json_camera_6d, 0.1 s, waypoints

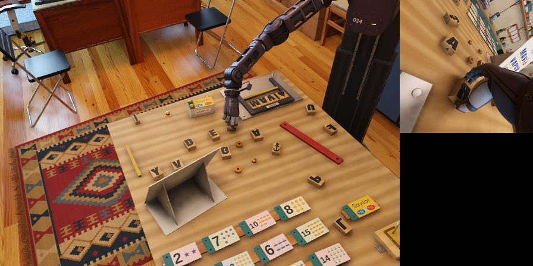R 131 -41 1443, -15 72 68, 8 69 -72, 48, tips 12 9 105, 20 70 105, 5 70 105, -8 33 55, -18 33 50. Base. Camera 1005, -7 -72 -70
{"arm": {"position": [0.131, -0.041, 1.443], "rotation": [0.985, 0.056, 0.166, 0.082, 0.692, -0.717], "gripper": 0.048, "thumb": [0.012, 0.009, 0.105], "index": [0.020, 0.070, 0.105], "middle": [0.005, 0.070, 0.105], "ring": [-0.008, 0.033, 0.055], "little": [-0.018, 0.033, 0.050]}, "base": [0.000, 0.000, 0.000]}

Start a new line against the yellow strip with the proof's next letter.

{"arm": {"position": [0.131, -0.041, 1.444], "rotation": [0.986, 0.067, 0.155, 0.065, 0.693, -0.718], "gripper": 0.032, "thumb": [0.013, 0.020, 0.104], "index": [0.020, 0.066, 0.105], "middle": [0.005, 0.065, 0.104], "ring": [-0.008, 0.034, 0.053], "little": [-0.018, 0.033, 0.048]}, "base": [0.000, -0.001, -0.001]}
